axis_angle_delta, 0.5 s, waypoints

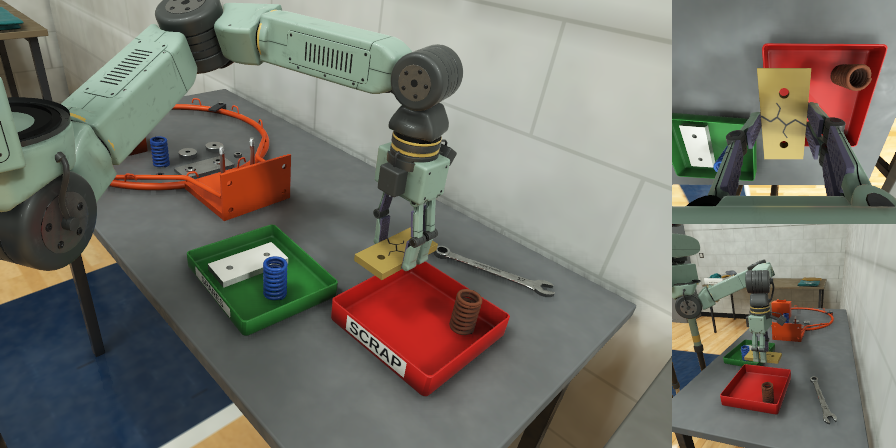R 646 -191 118, 0 0 -100, 0 -100 0, 55. Base. Camera 150 -565 536, 59 60 -54, 74 -67 7

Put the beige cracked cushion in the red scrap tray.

position: 0.0 -2.7 -4.0; rotation: -0.16 -0.31 -0.94 0.5; gripper: 4.5
base: 0.0 0.0 0.0
